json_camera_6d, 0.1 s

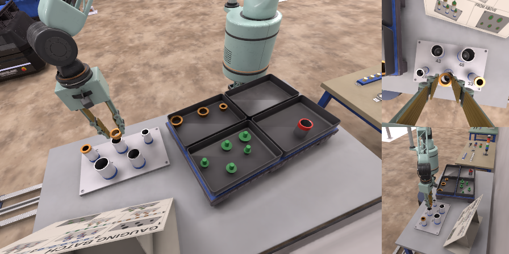R -301 11 692, 10 63 77, -94 31 -14, 44. Base. Camera 666, -7 -64 -77
{"arm": {"position": [-0.301, 0.011, 0.692], "rotation": [0.330, 0.712, -0.619, -0.939, 0.315, -0.139], "gripper": 0.044}, "base": [0.000, 0.000, 0.000]}

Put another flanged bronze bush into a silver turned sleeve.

{"arm": {"position": [-0.312, 0.020, 0.699], "rotation": [0.330, 0.711, -0.621, -0.941, 0.299, -0.157], "gripper": 0.035}, "base": [0.000, 0.000, 0.000]}
